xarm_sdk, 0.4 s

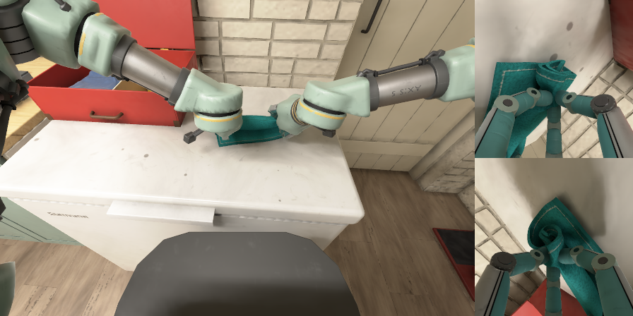R 574 -128 40, 72 9 -69, -42 84 -34, 7, tips 0 -12 144, 10 8 143, -9 5 143. L 561 35 46, 72 1 -69, 30 90 33, 5, tips 0 10 143, 8 -6 143, -10 -5 145. Base. Head 0 48. Camera 105 -1 402, 67 0 -75, 0 -100 0
right.set_servo_cartesian([574.5, -128.2, 40.4, -154.0, 40.0, -135.8])
right.set_gripper_position(42)
right.move_thumb(0.0, -11.5, 144.2)
right.move_index(9.6, 8.2, 142.9)
right.move_middle(-9.3, 4.6, 143.4)
left.set_servo_cartesian([561.0, 34.7, 45.6, 154.4, 40.2, 144.5])
left.set_gripper_position(27)
left.move_thumb(0.0, 9.7, 143.4)
left.move_index(8.1, -5.5, 142.8)
left.move_middle(-10.1, -5.4, 145.0)
base.move(0.0, 0.0, 0.0)
head.move(0.0, 48.0)

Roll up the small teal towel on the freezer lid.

right.set_servo_cartesian([563.1, -129.5, 37.5, -153.7, 40.3, -136.1])
right.set_gripper_position(75)
right.move_thumb(0.0, 8.5, 131.9)
right.move_index(-14.4, -7.8, 124.8)
right.move_middle(15.3, -8.7, 124.3)
left.set_servo_cartesian([549.2, 38.1, 42.9, 153.4, 40.2, 144.4])
left.set_gripper_position(96)
left.move_thumb(0.0, -9.3, 131.3)
left.move_index(-15.8, 8.9, 123.4)
left.move_middle(17.2, 9.9, 122.7)
base.move(0.2, 0.0, 0.0)
